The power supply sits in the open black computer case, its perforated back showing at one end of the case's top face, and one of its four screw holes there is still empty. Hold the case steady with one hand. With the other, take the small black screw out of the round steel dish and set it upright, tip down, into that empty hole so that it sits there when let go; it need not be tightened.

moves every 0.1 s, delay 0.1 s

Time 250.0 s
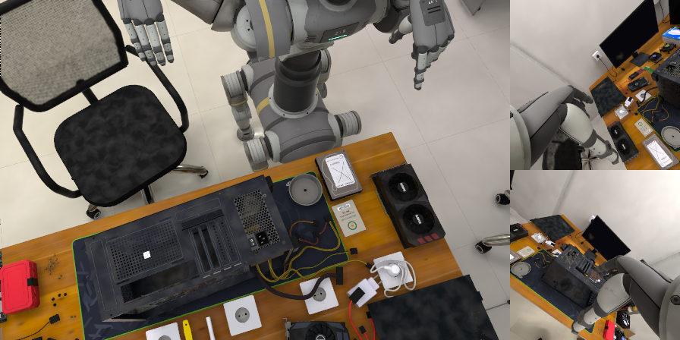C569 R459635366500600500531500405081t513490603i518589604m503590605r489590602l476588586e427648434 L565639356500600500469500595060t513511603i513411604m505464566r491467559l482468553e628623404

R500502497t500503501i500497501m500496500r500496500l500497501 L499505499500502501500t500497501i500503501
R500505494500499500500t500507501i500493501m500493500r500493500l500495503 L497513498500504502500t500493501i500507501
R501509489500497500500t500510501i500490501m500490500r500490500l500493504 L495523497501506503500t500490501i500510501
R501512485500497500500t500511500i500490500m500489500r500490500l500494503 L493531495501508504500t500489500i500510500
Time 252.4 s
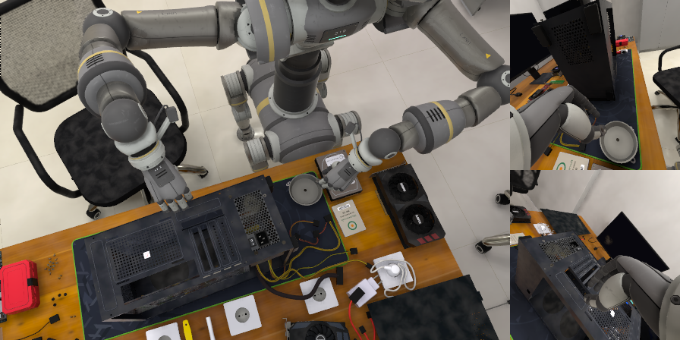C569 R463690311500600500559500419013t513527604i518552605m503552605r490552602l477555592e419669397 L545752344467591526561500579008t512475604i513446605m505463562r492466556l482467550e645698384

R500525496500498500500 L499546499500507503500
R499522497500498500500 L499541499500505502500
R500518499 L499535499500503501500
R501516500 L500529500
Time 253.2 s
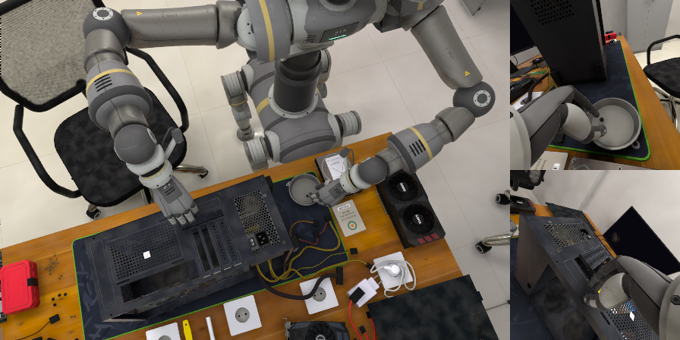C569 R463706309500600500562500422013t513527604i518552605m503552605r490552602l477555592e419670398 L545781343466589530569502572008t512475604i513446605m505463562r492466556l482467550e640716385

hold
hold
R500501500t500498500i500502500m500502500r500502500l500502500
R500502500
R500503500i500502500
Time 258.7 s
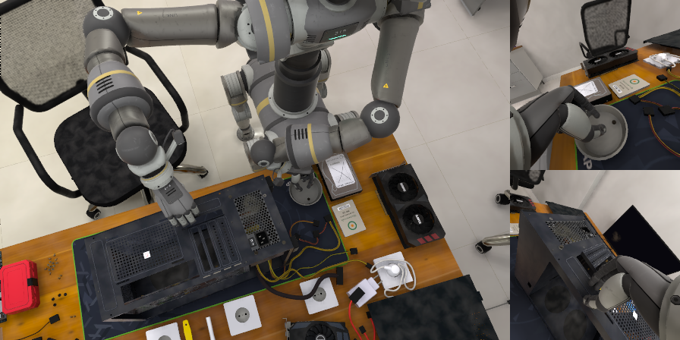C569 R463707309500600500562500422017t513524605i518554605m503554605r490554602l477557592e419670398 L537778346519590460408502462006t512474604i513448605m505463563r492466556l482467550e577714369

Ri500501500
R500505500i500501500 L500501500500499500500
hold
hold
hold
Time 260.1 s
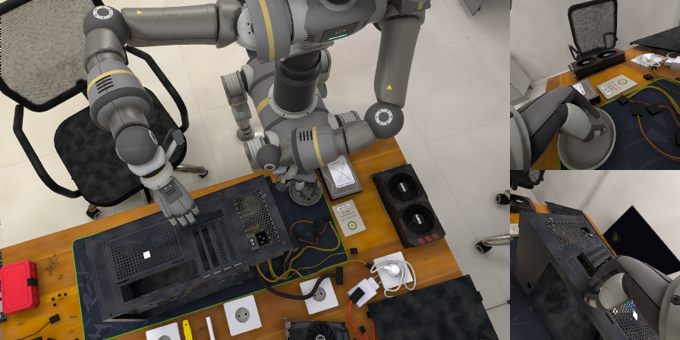C569 R463707309500600499562499422014t513527604i518553605m503554605r490554602l477557592e419670399 L540781340514589457403503474006t512474604i513448605m505463563r492466556l482467550e580716369

Rt500496501 L500504499500501500500
Rt500495501
Ri500504501
Ri500504501
Rt500495501i500504501
L500502499
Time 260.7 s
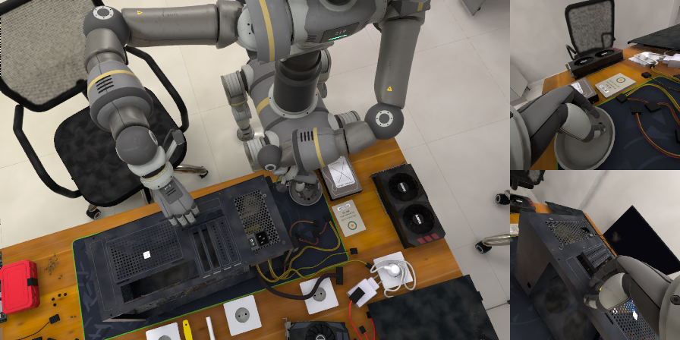C569 R463707309500600499562499422015t513526604i518553605m503554605r490554602l477557592e419670398 L540782340513589456403503476006t512474604i513448605m505463563r492466556l482467550e581718369

Ri500505501 L500505499e501507503
Rt500495501 L500506500e501511505
L501506500e501510505
Ri500505500 L500505499e501508504
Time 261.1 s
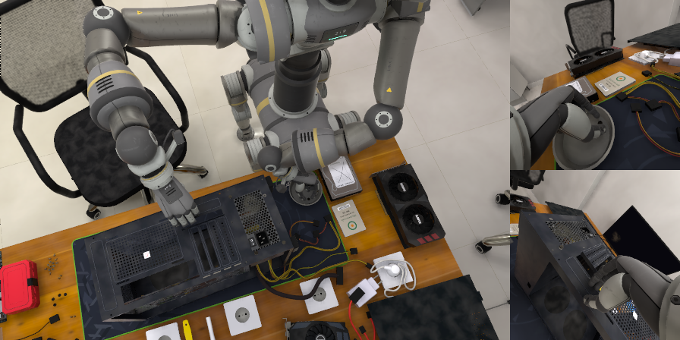C569 R463707309500600499562500422016t513525605i517553606m503555605r490554602l477557592e419670398 L540784340513589457403503476006t512474604i513448605m505463563r492466556l482467550e581720371

Rt500496500 L500504499e501507503
L500504500e501506503
Rm500499500 L500503499e500505502
Rt500498500i501502501 L499503500
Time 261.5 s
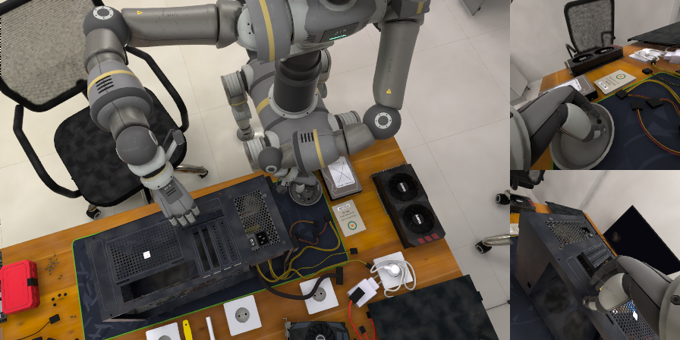C569 R463707309500600499562500422020t512523605i517556605m503554605r490554602l477557592e419670398 L541786340513589457403503475006t512474604i513448605m505463563r492466556l482467550e581724372

L500503500
Rt500500501i501501501 L500503499
R500506500t500503500m500501500 L500500499
Lt499501501
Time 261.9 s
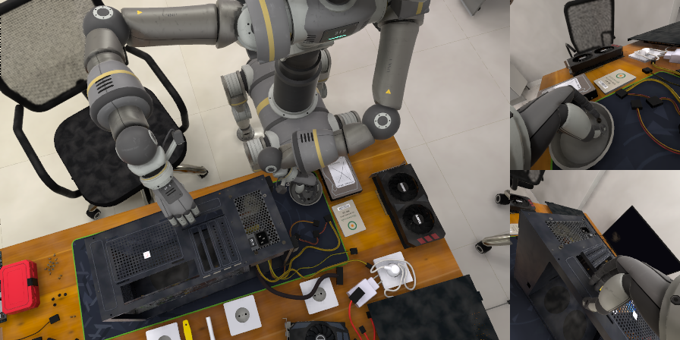C569 R463707309500600499562499421021t512521605i518556605m503554605r490554602l477557592e419670399 L540786340513589456403502475005t513473604i513448605m505463563r492466556l482467550e581724373

Rt500503499i500500501
Rt500504499
Rt500504499
Rt500501500
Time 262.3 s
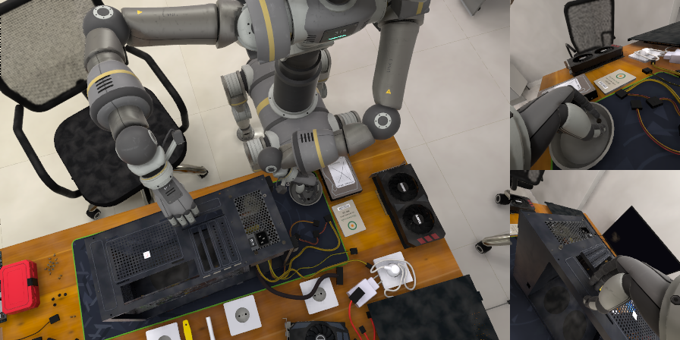C569 R463707309500600499562499421018t512524604i518555606m503555605r490554602l477557592e419669399 L541786340513589456403503475005t513473605i513448605m505463563r492466556l482467550e581724372

R500506500i500500499
L500501500
L501502500
R500505500i500499500 Lt499501500
hold
Lt499497499i500502500
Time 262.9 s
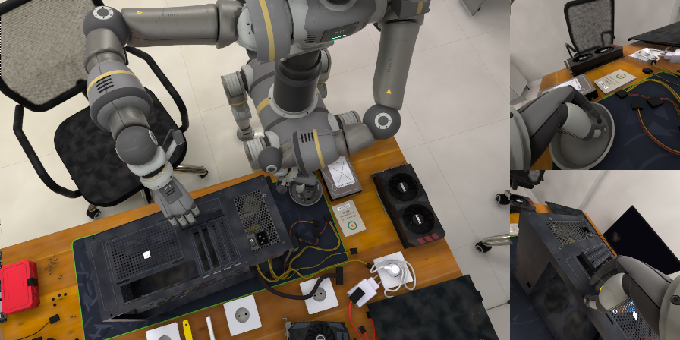C569 R463707309500600499562500422017t512525604i518555605m503555605r490554602l477557592e419670398 L541786340513589456403502475006t513474605i513448605m505463563r492466556l482467550e582724372

Rt500499501i500499500 Lt499494500i500504500
Ri499498500 Li500504500
Rt500498501 Lt499495500i500505500
R500504500 Lt499494499i501505500
Lt499496499i500503499
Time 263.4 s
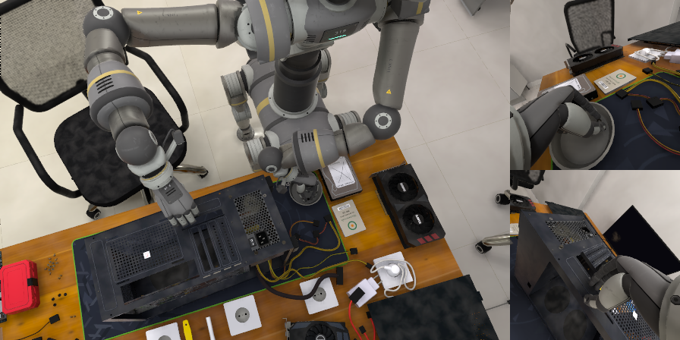C569 R463707309500600499562500422016t512526605i517554605m503555605r490554602l477557592e419670398 L541786340513589456403502475000t514470605i513451606m505463563r492466556l482467550e582724372

Rt501497500 Lt499492497i501507497m500500498r500500498l500500499
Ri501500500 Lm500500497l501500498
Ri501501500 Lt499490497i501508497r500500497
Rt501497501 Lm500500497l501500498
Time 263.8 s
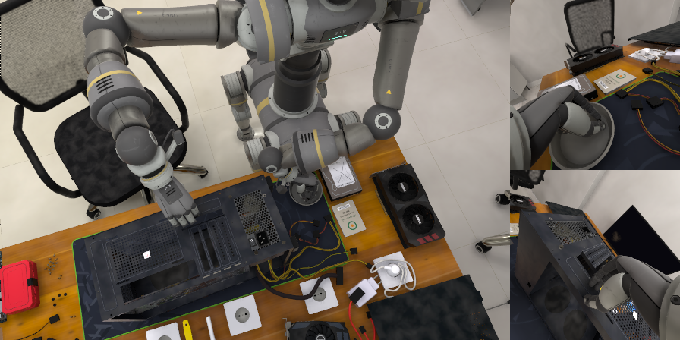C569 R463707309500600500562500422016t512525604i517553605m503555605r490554602l477557592e419670398 L541786340513589456403502475000t514469605i513452605m505463561r492466554l482467549e582724372

Lr500500498l500500498
Rt500496501 Lt500491497m500500497r500500498l500500498
Ri500501501
L500500499m500500497r500500498l500500498
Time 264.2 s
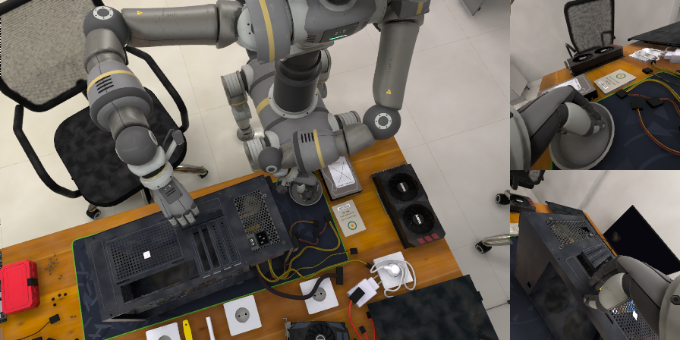C569 R463707309500600500562500422016t513526604i518554605m503555605r490554602l477557592e419670398 L541786340513589456403503475000t514468605i513452605m505463558r492466552l482467547e582724372

L500497500
Ri500502500 L500493500t500494498i501506498r500499498l500499499e500492496
L500487500t500495499i501505499r499499499e500485493
R500504500 L499482499m500500501r499499500e501481491
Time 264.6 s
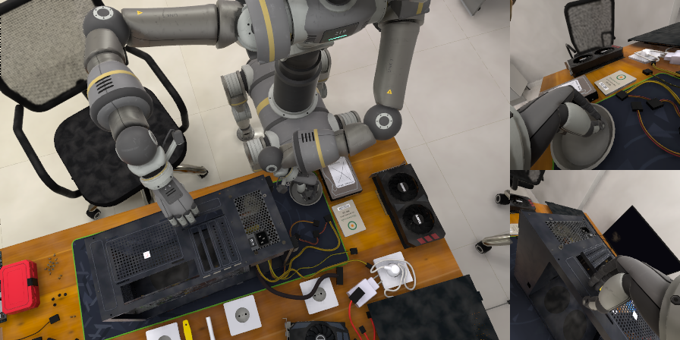C569 R463707309500600499562500422019t513523605i518553605m503555605r490554602l477557592e419670399 L541785340513589457403503475000t513468605i513452605m505463555r492466550l482467545e582723372

Rt500499500 L500478500501501500500i501506498l500500501e502477490
L500474499501503500500r500500501e505473490
Rt501500500i500502501 L501469499501507500500e508471490
L501466500502511501500e512470490
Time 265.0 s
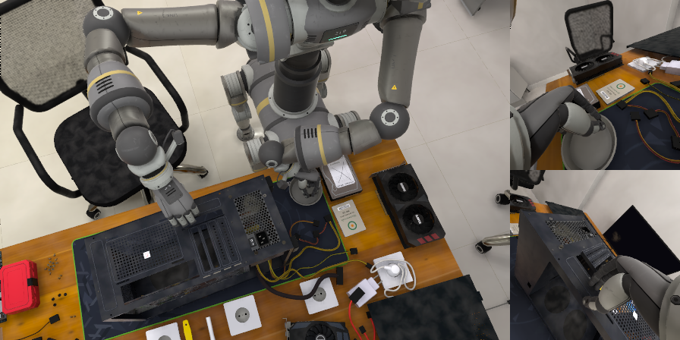C569 R463707309500600500562500422019t513523605i518554605m503554605r490554602l477557592e419670398 L541776340513589457403503477000t513469605i514452606m505463556r491465550l482466545e583712367

Rt501501500 L501464499504515501500e515470491
Rt500501500i500503501 L501463499504517500500e517471493
L501462499504518500500e518473495
Rt500501500 L501462499504518500500e519475497
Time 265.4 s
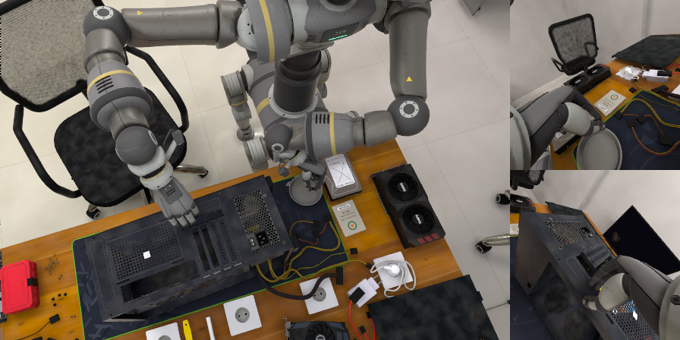C569 R463707309500600499562499422018t513523605i518553605m503554605r490554602l477557592e419670399 L541759340502591459400502499000t513469605i514452605m505463556r492466550l482466546e590699364

Rt500501500 L501463498503518500500e518474499
Rt500501500 L500463498503519500500e518472500
L500462499503519500500t501493498m500500501
Rt500501500 L501463499503518500500
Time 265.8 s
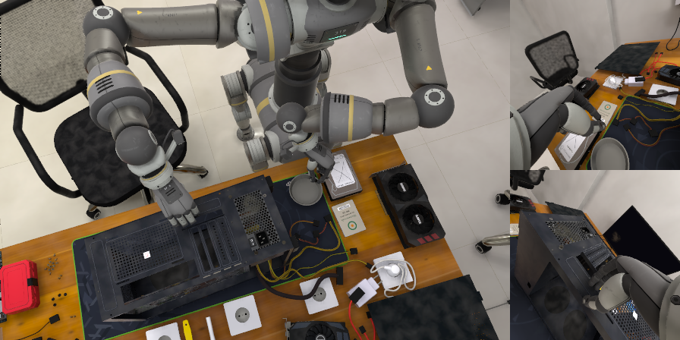C569 R463707309500600499562499422018t513524605i518553605m503555605r490554602l477557592e419669399 L541744340492593464403501524000t513469605i514452605m505463556r492466550l482466546e598687363

L501463499502518500500e518466505
Rt499501500i500504500 L500463499501519500500e518462507
L500463499501519500500e517457511
L500463498501519500500e518456514
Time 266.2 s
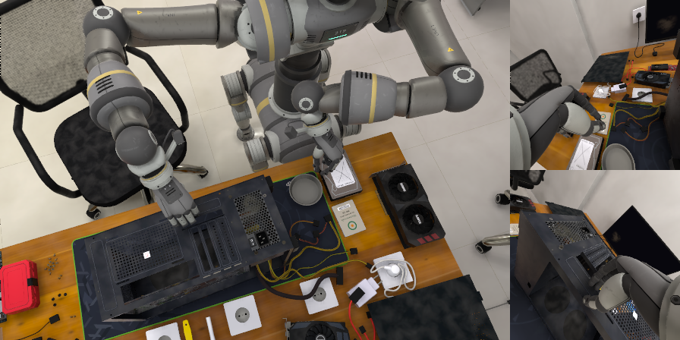C569 R463707309500600499562499422017t513524605i518554605m503555605r490554602l477557592e419670399 L541725340482594472416500554000t513469605i514452605m505463557r492466550l482466546e606672365

L499462497501519500500e519467514
L497463496501519500500e519480512
Ri500501500 L494465493500519501500
Rt499501499 L489467490500518501500
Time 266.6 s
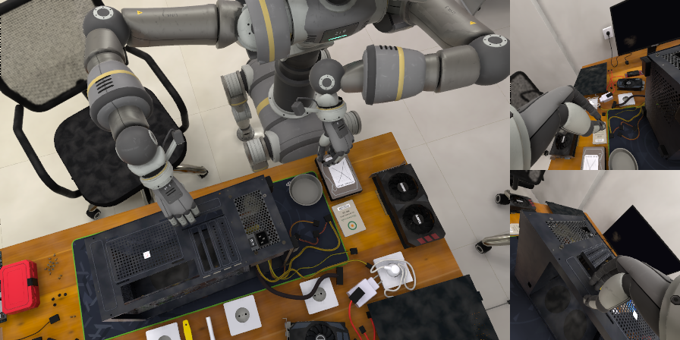C569 R463707309500600500562500422018t513524605i518556605m503555605r490554602l477557592e419670398 L540708339475595479436499577000t513469605i514452605m505463557r492466550l482466546e614657371

Ri500500501 L482473485500518502500
L476480481500519502500
Ri500499501 L473490478500519502500
L472497477500519503500
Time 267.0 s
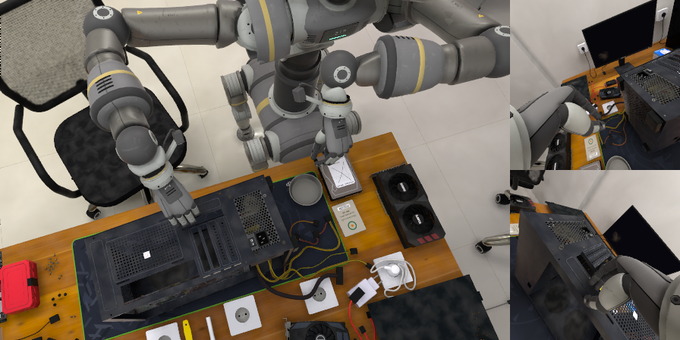C569 R463707309500600499562500422017t512525604i517555606m503554605r490554602l477557592e419670398 L533695333468594488460498592000t513469605i514452605m505463557r492466550l482466546e616655373

Rt501499501 L472501477499519503500
R500503500 L474504479499519504500t502493498
Ri501500500 L477508482500518504500t502492497i501507498
R500504500 L481510484501518504500m500500499
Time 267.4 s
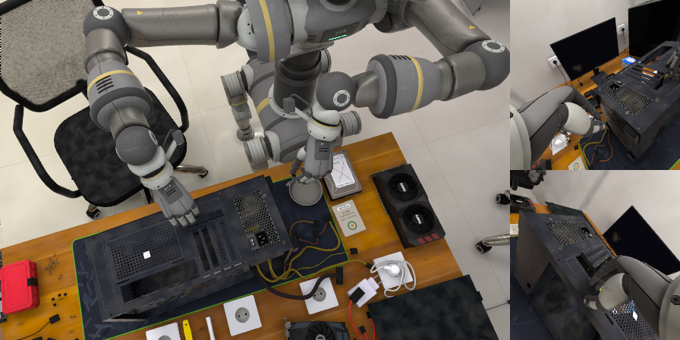C569 R463707309500600499562499422017t512525605i518555606m503554605r490554602l477557592e419670398 L520695324461592498489498599000t514469605i514452605m505463557r492466550l482466546e612662369

L485511486500517504500t500494498i501506498r500499499
L488512489500515503500t500495499r500499500
L490512492501513503500
Ri500500499 L492510494501510502500m500500501
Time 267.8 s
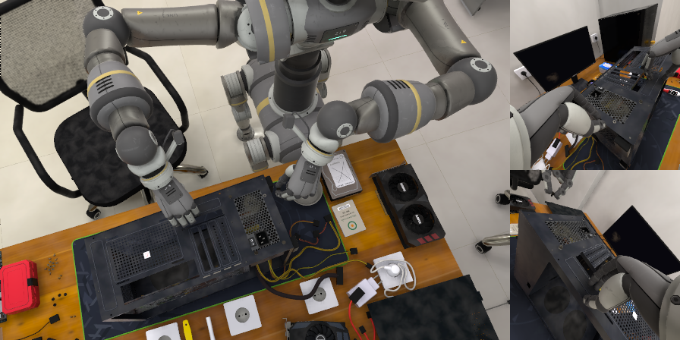C569 R463707309500600499562500421017t513525605i518554606m503554605r490554602l477557592e419670398 L513700318457590509514497599000t515468605i514452606m505463556r492465550l482466546e609670366

L495508496500505501500i501505499
Rt499500499i499500499 L497506498
Ri499500500
hold
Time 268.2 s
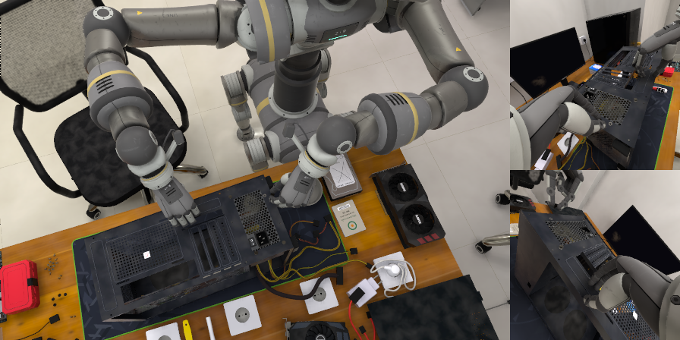C569 R463707309500600500562500422017t513525605i518554605m503554605r490554602l477557592e419670398 L511703316457589514524497597000t515468605i514452606m505463557r492465550l482466546e608675365

hold
Ri500500501 L497501500e498495500
R500504500t500500501 L493503501e495492500
L492504502e494492501
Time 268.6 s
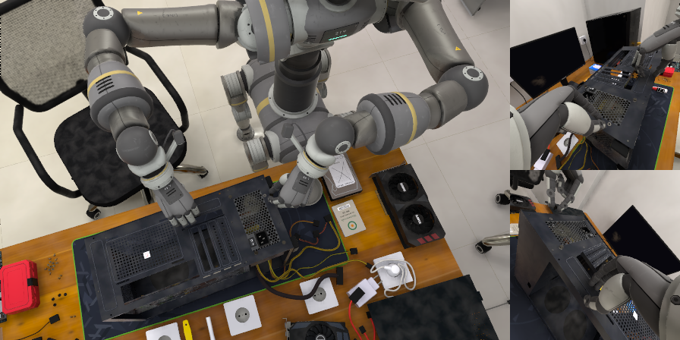C569 R463707309500600499562500422017t512524604i517553605m503554605r490554602l477557592e419670398 L510704316457589513524497597000t515468605i514452606m505463557r492465550l482466546e607674365

L493504502e495494501
L494504502e496497500
Ri501501500 L496505501
L498504500
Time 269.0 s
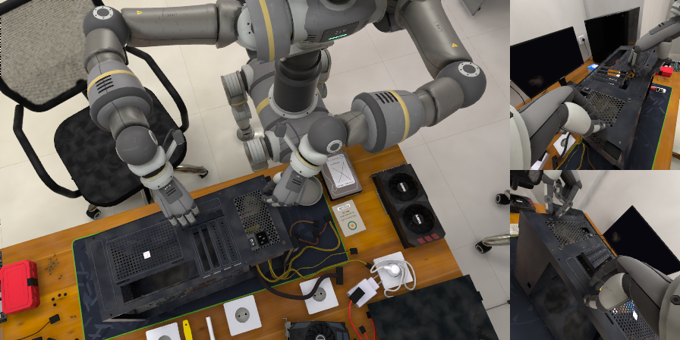C569 R463707309500600499562500422016t512525605i517554606m503554605r490554602l477557592e419670398 L507705317457589514523497597000t515468605i514452606m505463557r492465550l482466546e605671365

L499503499
Rt500499500 Lt499495498i500506498
R500504500i500501500
Rt500498500 L500501500
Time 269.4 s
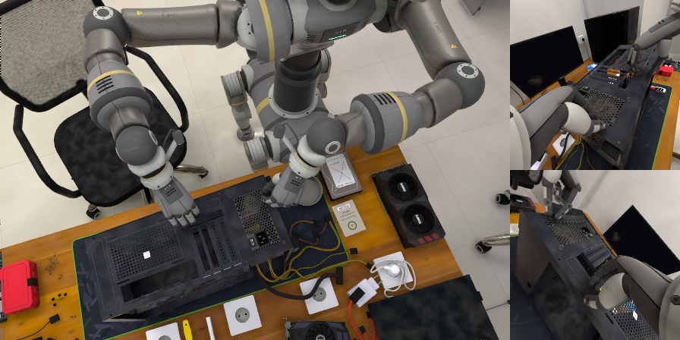C569 R463707309500600500562500421016t512525604i518554605m503554605r490554602l477557592e419670398 L506706317457589514524497597000t514468605i513452606m505463557r492465550l482466546e605672365

hold
hold
R500504500
Rt501498501i499501501 L499502500
hold
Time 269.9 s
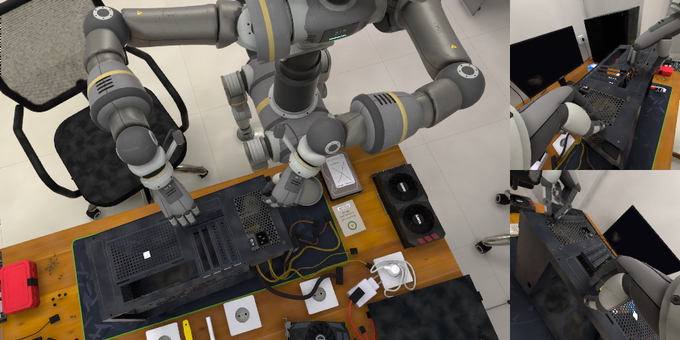C569 R463707309500600500562500422017t512525604i518554605m503554605r490554602l477557592e419670398 L507707317457589513523497597000t514469605i513452606m505463557r492465550l482466546e605672365

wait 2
R499505500i500502500 L500501499
hold
L500501499
hold
L499502500
hold
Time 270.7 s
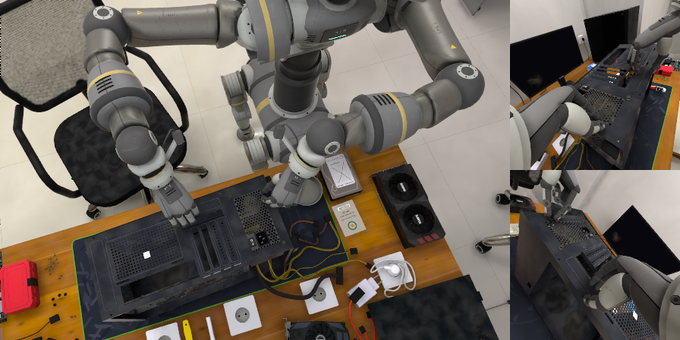C569 R463707309500600499562500422017t513525605i517554605m503554605r490554602l477557592e419670398 L506707318457589514524497597000t514469605i513452606m505463557r492465550l482466546e605672365

Rt500497500
hold
hold
hold
Lt500495499i501505499
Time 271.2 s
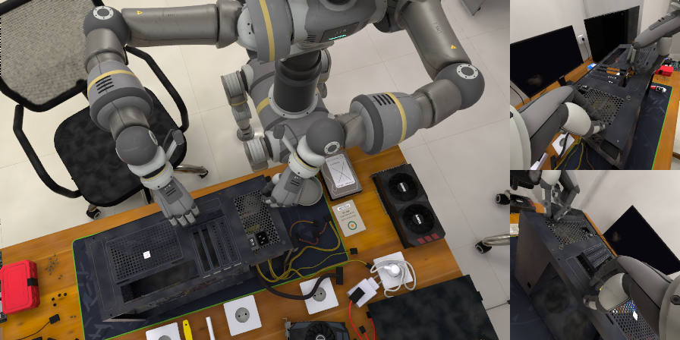C569 R463707309500600499562500422017t513524604i517554605m503554605r490554602l477557592e419670398 L506707318456589513523497597000t514469605i513452606m505463557r492465550l482466546e605672365

Ri501501500 Lt500498500i500502500
Rt500498501 Lt500501500i500499500
hold
Ri500501501 Li500498500
